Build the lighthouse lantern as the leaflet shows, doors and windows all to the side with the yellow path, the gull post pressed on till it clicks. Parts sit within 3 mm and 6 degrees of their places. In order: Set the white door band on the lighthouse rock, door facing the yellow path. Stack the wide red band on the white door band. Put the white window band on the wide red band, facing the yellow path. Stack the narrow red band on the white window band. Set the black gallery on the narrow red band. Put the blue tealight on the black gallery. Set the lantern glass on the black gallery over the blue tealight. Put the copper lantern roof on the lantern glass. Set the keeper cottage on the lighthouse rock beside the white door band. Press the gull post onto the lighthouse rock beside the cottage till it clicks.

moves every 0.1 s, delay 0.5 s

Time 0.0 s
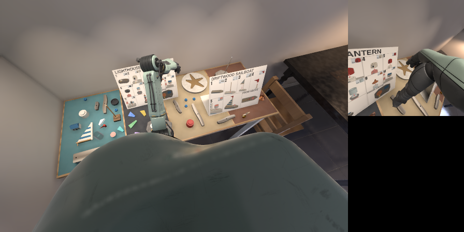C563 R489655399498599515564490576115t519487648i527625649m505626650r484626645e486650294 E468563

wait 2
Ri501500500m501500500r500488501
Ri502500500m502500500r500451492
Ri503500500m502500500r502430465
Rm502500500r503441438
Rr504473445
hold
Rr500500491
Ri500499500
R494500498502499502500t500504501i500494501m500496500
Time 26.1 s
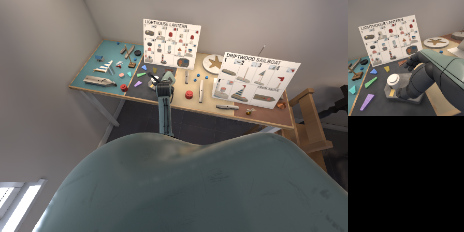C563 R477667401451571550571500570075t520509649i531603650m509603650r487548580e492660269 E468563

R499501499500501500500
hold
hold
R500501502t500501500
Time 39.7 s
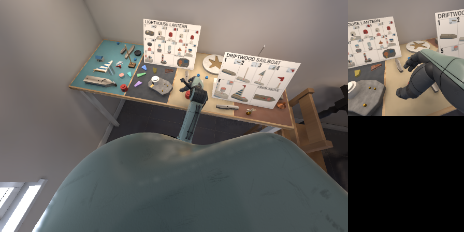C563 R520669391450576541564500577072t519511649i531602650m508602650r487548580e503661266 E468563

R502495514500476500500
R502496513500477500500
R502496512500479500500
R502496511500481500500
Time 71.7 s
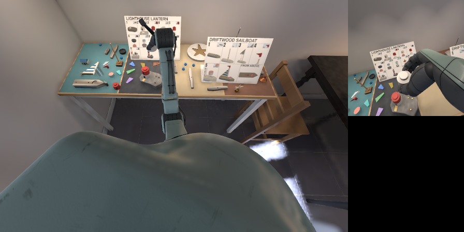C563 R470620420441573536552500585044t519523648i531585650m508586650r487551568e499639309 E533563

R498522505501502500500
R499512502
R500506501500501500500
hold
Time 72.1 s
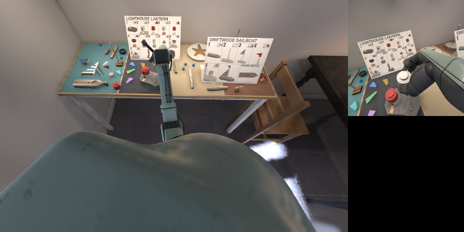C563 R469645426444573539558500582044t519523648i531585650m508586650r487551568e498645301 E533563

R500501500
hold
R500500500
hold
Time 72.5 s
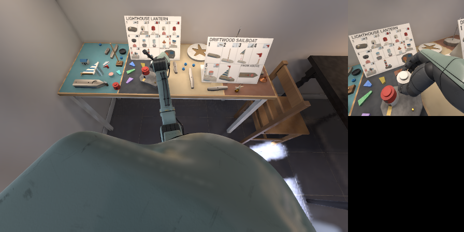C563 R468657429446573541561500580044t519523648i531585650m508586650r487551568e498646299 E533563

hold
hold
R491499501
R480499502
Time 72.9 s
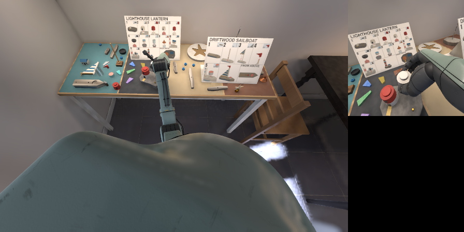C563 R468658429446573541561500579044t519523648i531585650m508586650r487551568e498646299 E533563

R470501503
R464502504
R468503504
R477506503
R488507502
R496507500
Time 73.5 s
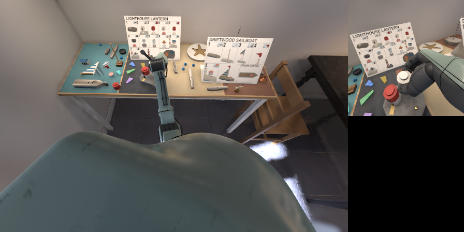C563 R464658429446573541561500579044t519523648i531585650m508586650r487551568e496645300 E533563

R499508499
R500508500
R500507500
R501506500
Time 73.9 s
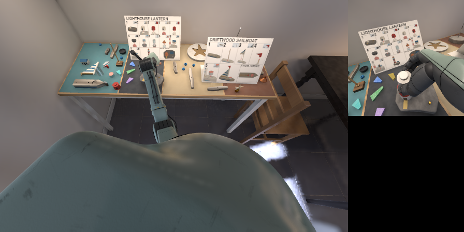C563 R450660431446574541561500579044t519523648i531585650m508586650r487551568e490643302 E533563

hold
R500501500
hold
hold
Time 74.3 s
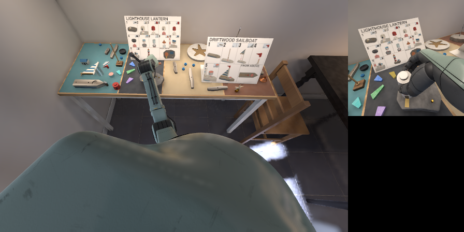C563 R449663431446574541561500579044t519523648i531585650m508586650r487551568e489643301 E533563

Rt501511498i500494499m499494498
Rt500504500i500498500m500498500
Rt500499500i500501500m500501500
hold
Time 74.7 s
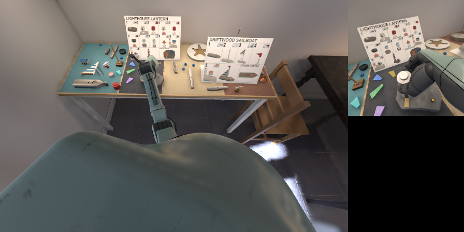C563 R449665431446573541561500579044t519523648i531585650m508586650r487551568e489643301 E533563

Ri500501500m500501500
Rt500499500i500501500m500501500
Rt500497500i500503500m500503500
Rt500494500i500508500m500508500r500499503
Rt500496500m500506500r500499506
Rt500499500r500499506
Rr500499507
Rr500499506
Rr500499504
Rr500499502
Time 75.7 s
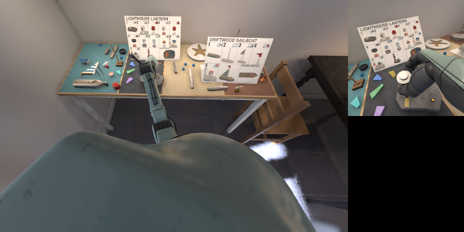C563 R449665431446574541561500579054t519518649i531590650m508591650r487551568e489643301 E533563

hold
R501498499t500499500i500502500m500502500
R506492495t500498500i500503500m500503500
R513486490t500499500i500501500m500502500
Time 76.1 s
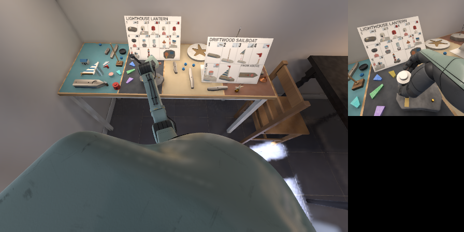C563 R449665431446574541561500579059t519517649i531595650m508595650r487549577e489643301 E533563

R520477485t500497500i500502500m500502500
R524473482t500498500
R519475482
R510482484500499500500
R493489485500497500500
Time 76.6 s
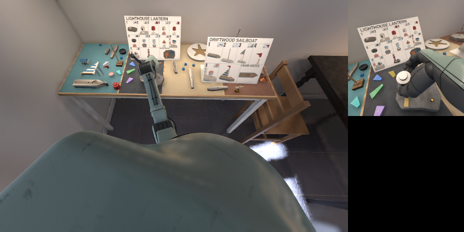C563 R450663430446574541561500579061t519516649i531596650m508596650r487548579e490644300 E533563

R477497482500495501500
R463503478501492501500
R453508476501490502500
R451516477501490502500
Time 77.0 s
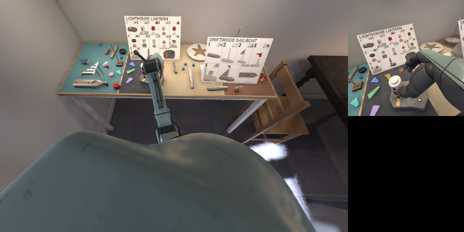C563 R459652422446573542561500579065t519514649i531598650m508598650r487548579e494648296 E533563

R452524481501490502500
R454533484501490502500
R457537487501491502500
R462536489501492502500
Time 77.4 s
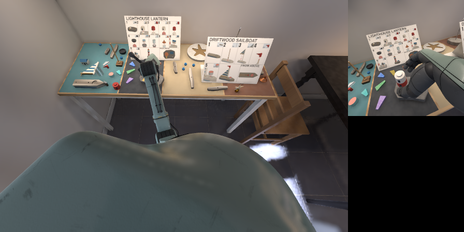C563 R450651415443572538555500584065t519514649i531598650m508598650r487548579e492650292 E533563

R468531491500493502500
R477523494500495502500
R486514496
R493507498500499501500
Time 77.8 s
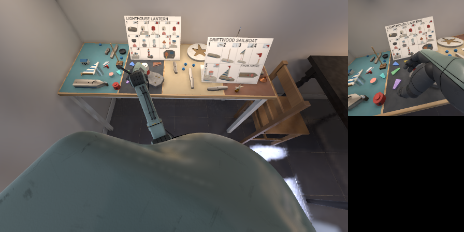C563 R426663405435570529540500592065t519514649i531598650m508598650r487548579e488653284 E533563

R496503499
R499502500500499500500
R500501500
hold
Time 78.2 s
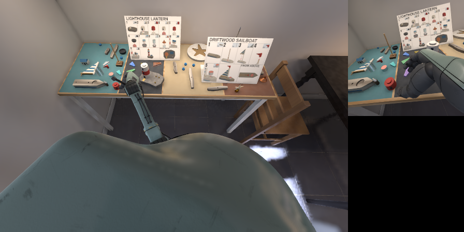C563 R414674401431569523532500595065t519514649i531598650m508598650r487548579e486653283 E533563

hold
R494503506t500502500i500499500
R486508513t501506500i499497500m500498500r500500499
R477516516t500502500i500499500m500499500r500500501
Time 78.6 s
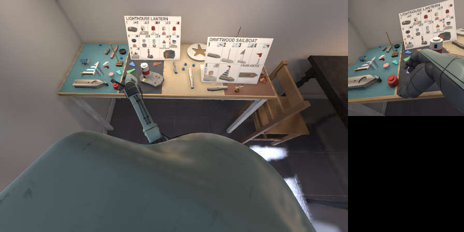C563 R411677400430568522531500595065t519514649i531598650m508598650r487548579e486653283 E533563

R472521516i500499500r500500501
R473521511t500506500i500497500m500497500r500500499
R478518507t500501500i500499500m500499500r500501500
R484514504t500503500i500496500m500496500r500500501
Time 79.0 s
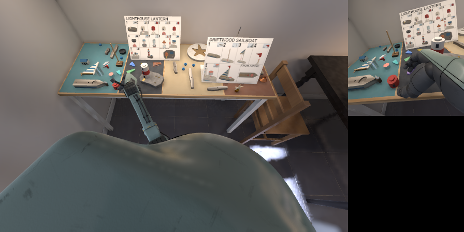C563 R409678402430568522530500595064t519515649i531598650m508598650r487548579e485652284 E533563

R489509503t500503500i500495500m500495500r500500501
R494505502i500495500
Rt500504500i500495500m500495500
Rt500503500i500495500m500495500
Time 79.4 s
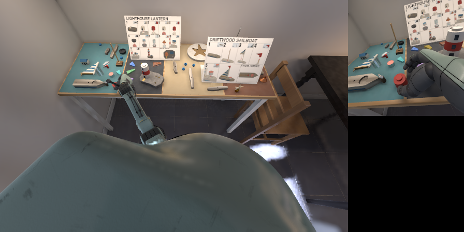C563 R398686408430568522530500595056t520520649i531595650m508596650r487548579e478646292 E533563

Rt500504500i500495500m500495500
Rt500504500i500495500m500495500
Rt500499500i500498500m500501500
Rt500505499i500497499m500498499r500500499
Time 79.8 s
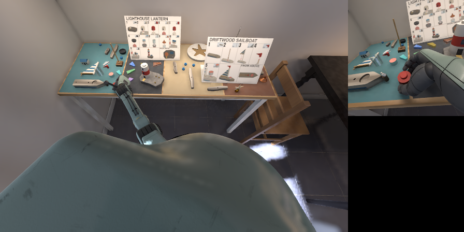C563 R394690409430568522530500595049t520523649i531590650m508591650r487549580e474642295 E533563

Rt501512498i499495499m500495498r500500496
R501498499t501517497i499493499m499492498
R503490499500501500500r500500496
R507480500500503500500t501516497i499492498m500492498r500500497
R519474500500507500500r500500497
R532471499500511499500r500500497
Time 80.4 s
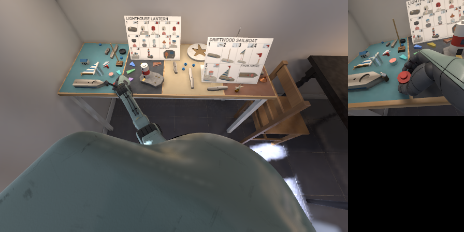C563 R394690409430568522530500595043t520524649i531585650m508587650r487549580e474642295 E533563

R543473498500514499500r500501497
R548475498500517499500
R549475498500518499500r500501497
R549473498500517499500
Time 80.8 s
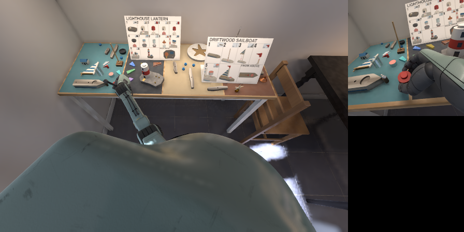C563 R395686409431568524533500595040t520526649i531584650m508586650r487549575e475643294 E533563

R549472498499517499500r500501497
R548471500499517500500
R547472503500516500500
R546474506500516499500
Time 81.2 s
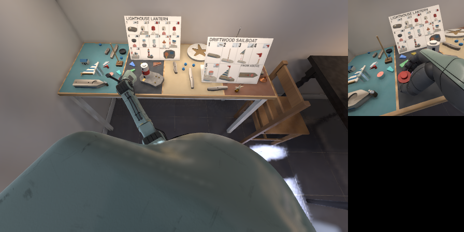C563 R413674409438569537552500586040t520526649i531584650m508586650r487549571e480649287 E533563

R540478507500514499500
R533482507500511499500
R523488505499507499500
R513493503499505500500
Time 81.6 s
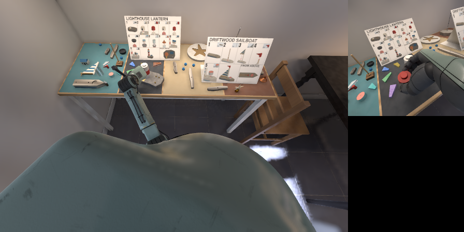C563 R438660409451569553574500567040t520526649i531584650m508586650r487551568e485652285 E533563

R507496502500503500500
R504498501
hold
R501499500
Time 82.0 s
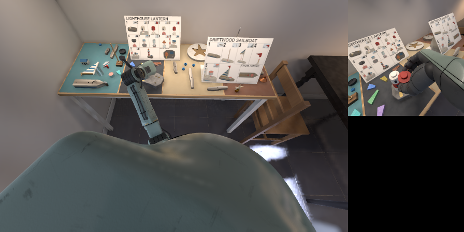C563 R454652412462570561584500554040t520526649i531584650m508586650r487551568e486650288 E533563

hold
hold
hold
R495500508500501500500
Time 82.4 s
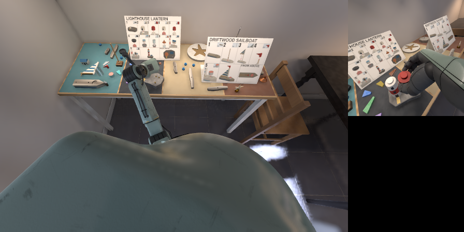C563 R458649413465570562587500550040t520526649i531584650m508586650r487551568e486650289 E533563

R490500518
R485501528
R482502534
R484503530
R488505521
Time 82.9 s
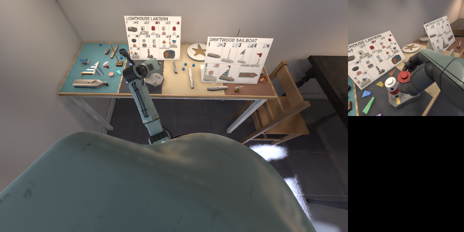C563 R458649413465570562587500550040t520526649i531584650m508586650r487551568e486650290 E533563

R494507511
R498508504
R500507501
R500507500
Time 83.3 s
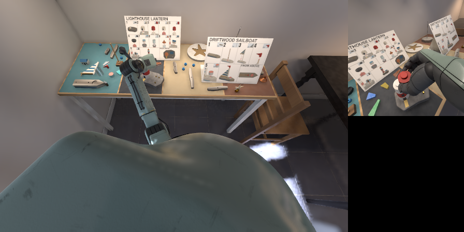C563 R452650424465570562587500549040t520526649i531584650m508586650r487551568e481643298 E533563

R500507500
R500507500
hold
hold
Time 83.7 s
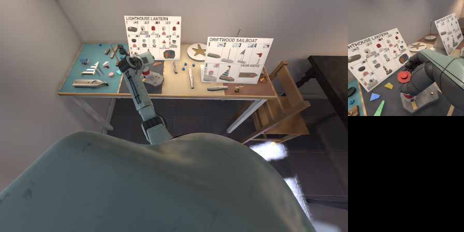C563 R448653431465570562587500549040t520526649i531584650m508586650r487551568e479639303 E533563

hold
Rt501512498i500494499m500494499r500501500
Rt500504500i500498500m500498500
Rt500499500i500501500m500501500r500499500
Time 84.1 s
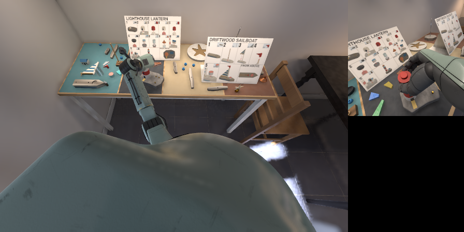C563 R448656431465570562587500549040t520526649i531584650m508586650r487551568e479639302 E533563

Rr500499500
Ri500501500m500501500
Rt500499500i500501500m500501500
Rt500497500i500503500m500503500
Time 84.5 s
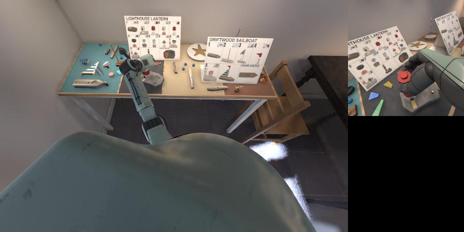C563 R448656431465570562587500549041t520526649i531584650m509586650r487551568e479639302 E533563

Rt500495500i500506500m500505500r500499503
Rt500497500m500504500r500499506
Rm500502500r500498509
R501499499r500499507
R504495494t500497500i500504500m500503500r500500505
R508488487t500499500i500501500m500501500r500500503
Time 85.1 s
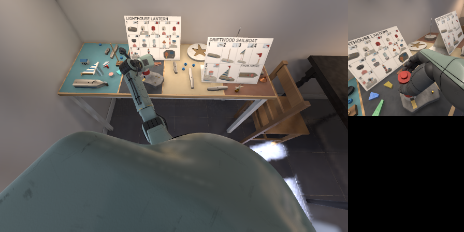C563 R448656431465570562587500549049t520521649i531589650m509590650r487550568e479639302 E533563

R512480480t500496500i500504500m500504500
R514476475t500499500i500501500m500501500
R511478473t500496500i500504500m500504500
R507482474t500499500i500501500m500501500
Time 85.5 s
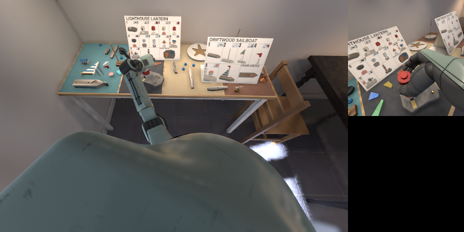C563 R449656430465570562587500549054t519520649i531592650m509592650r487548577e479640302 E533563

R503489481t500496500i500504500m500503500
R500494488t500499500i500501500m500501500
R499497494t500497500i500503500m500502500
R499499497
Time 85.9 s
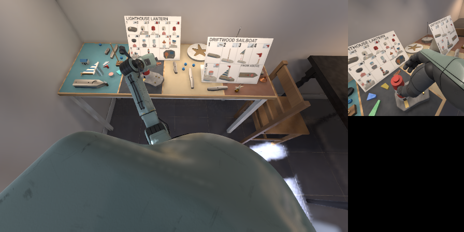C563 R454647421465570562587500549060t519517649i531595650m509596650r487548579e482644297 E533563

R499499498
hold
hold
hold
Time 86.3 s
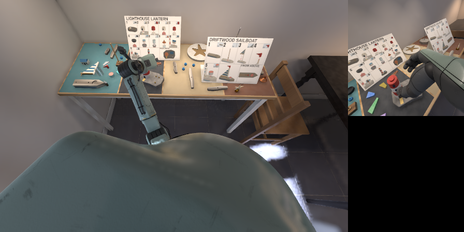C563 R455643413465570562587500549065t519514649i531598650m509598650r487548579e483647293 E533563

Ri499501500m499500500
Rt500494501i497508501m498487495
Rt500485501i494516501m498464476
Rt500481500i492517500m499458455
Rt501482497i493513498m501470452
Ri495509497
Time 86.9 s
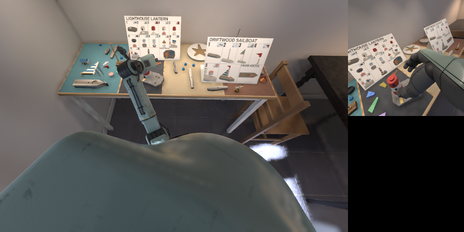C563 R455643413465570562587500549068t519512649i531600650m509599650r487548579e483647292 E533563

Ri497505498
Rt500498500m500500493
hold
hold
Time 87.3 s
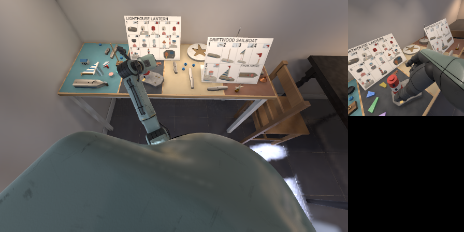C563 R455643413465570562587500549074t519495650i524618651m507558614r487548579e483647292 E533563

hold
hold
hold
R510500494500503500500t500506501i500498500
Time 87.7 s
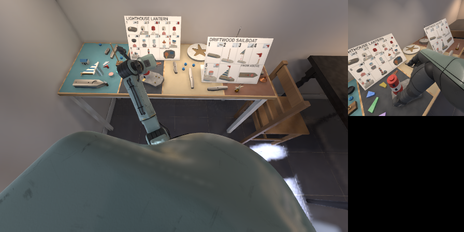C563 R455643413465570562587500549082t520487647i520623649m508552592r487548579e483647292 E533563

R521501488500506500500t500510501i500494501
R533502482500509500500t500512501i500492501
R543502477500512500500t499511500i499493499
R548502473500514500500t499510500i499496498
R550502471500515499500t499505500
R550503470500515499500t500504500i500500499
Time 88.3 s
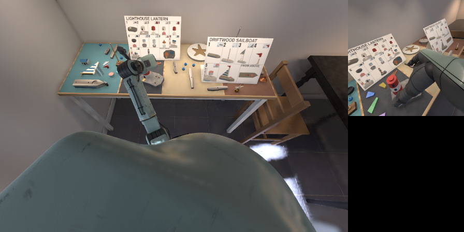C563 R457643412466570563588500547080t520488648i520623649m507553590r487548579e484648292 E533563

R550503469500515500500i500497500
R550502469499515500500
R549502468499516499500t500507500i501492500m500500498r500500499
R549503467500516499500t500501500i500498500m501500500r500500501
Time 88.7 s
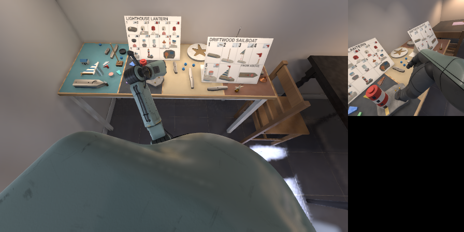C563 R477643401479570568596500529057t519504649i519609650m507553590r487548579e491654283 E533563

R548503467500515500500
R547503466499515500500m500500501r500500501
R547503465499515499500
R547503465500515499500
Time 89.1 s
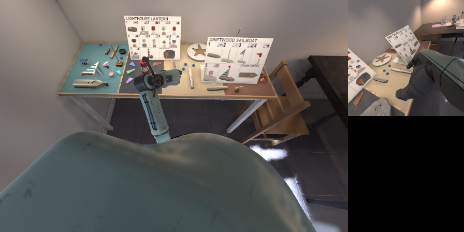C563 R497644389492570571599500510054t519507649i519607650m507553590r487548579e496657276 E533563

R546503464500515500500
R545503463499515500500
R545503463499515499500
R545503463500515499500
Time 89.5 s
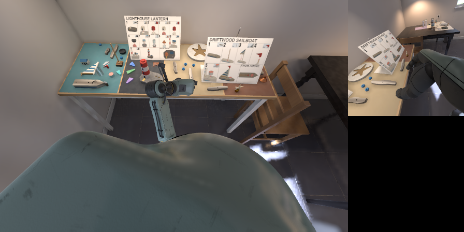C563 R519646374508570571599501488051t520508649i519605650m508553590r487548580e501660268 E533563

R544503462500516499500
R543503461499516500500
R543503460499515500500
R542502460500515499500
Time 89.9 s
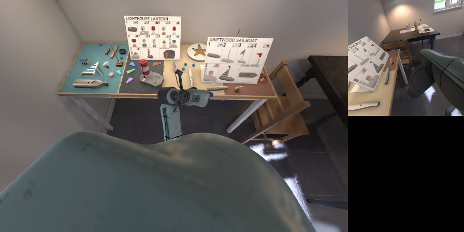C563 R540647358523570567594501467052t520508649i519605650m508553590r487548580e506662260 E533563

R542502459500515499500
R541502458499515499500
R540502457499515500500
R538502456499515500500
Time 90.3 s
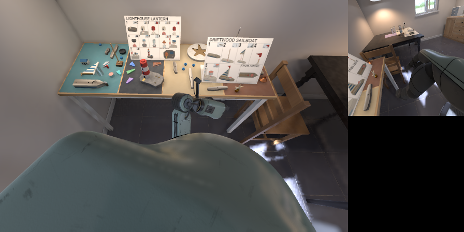C563 R560648341538571560584500446052t520508649i519605650m508553590r487548580e508663252 E533563

R538501455499515499500
R537501455500514499500
R536501454500514499500
R536501453499514499500
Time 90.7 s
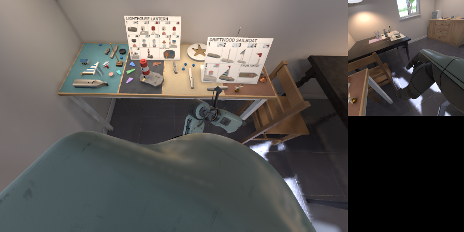C563 R582649320551571549569500428052t520508649i519605650m508553590r487548580e509664246 E533563

R535500454499514500500
R531500458499513500500
R526500464499511499500
R519500473499508499500
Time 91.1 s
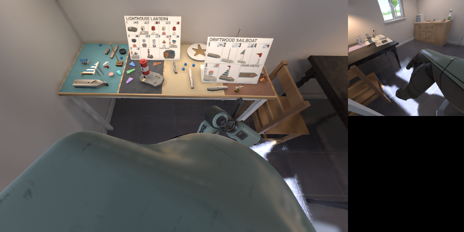C563 R598650300560571538553501415052t520508649i519605650m508553590r487548580e509664244 E533563

R512499483500506500500
R506499492
hold
hold
